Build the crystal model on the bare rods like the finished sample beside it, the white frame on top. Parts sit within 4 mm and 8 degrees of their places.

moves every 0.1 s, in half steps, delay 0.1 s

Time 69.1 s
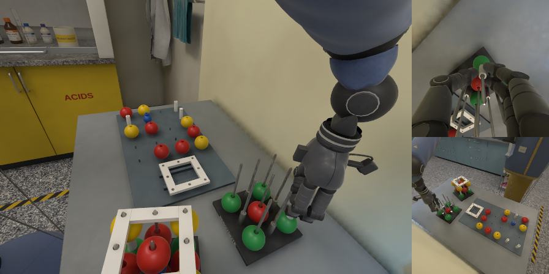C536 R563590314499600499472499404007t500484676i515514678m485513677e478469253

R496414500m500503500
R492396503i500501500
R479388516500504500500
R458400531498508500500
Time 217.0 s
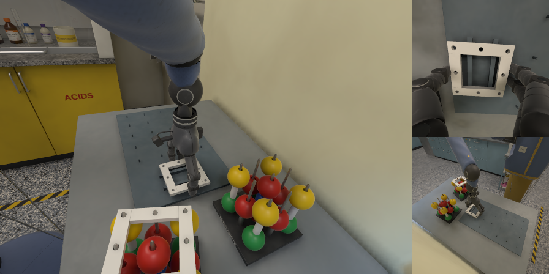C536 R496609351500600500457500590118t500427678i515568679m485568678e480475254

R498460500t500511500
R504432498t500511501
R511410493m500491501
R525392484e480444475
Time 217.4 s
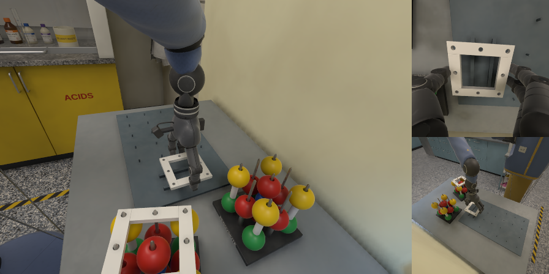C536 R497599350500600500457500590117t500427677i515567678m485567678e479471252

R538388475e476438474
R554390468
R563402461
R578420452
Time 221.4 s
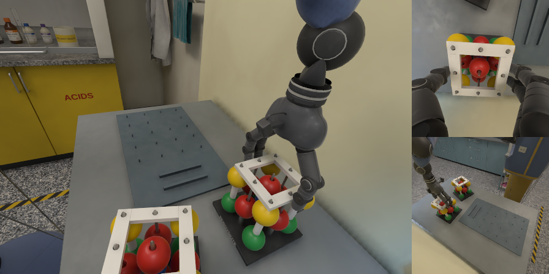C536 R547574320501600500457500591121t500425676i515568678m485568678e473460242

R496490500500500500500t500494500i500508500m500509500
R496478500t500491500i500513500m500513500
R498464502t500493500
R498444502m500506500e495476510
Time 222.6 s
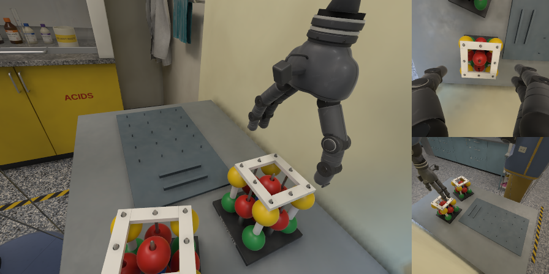C536 R547552320501600500457500590145t500416676i515583678m485583678e468447244

hold
hold
hold
hold
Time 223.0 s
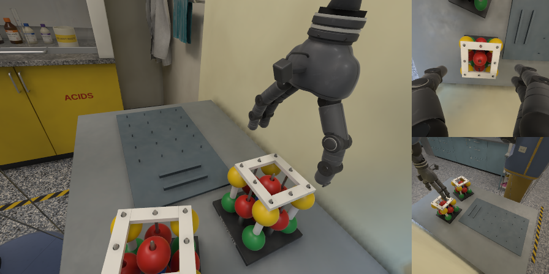C536 R547552320501600500457500591145t500416676i515583678m485583678e467445244

R496496502
hold
hold
hold
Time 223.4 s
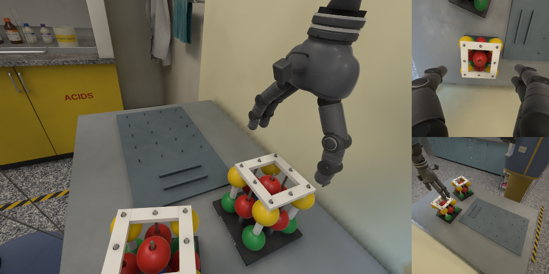C536 R547552320501600500457500591145t500416676i515583678m485583678e467445244

done
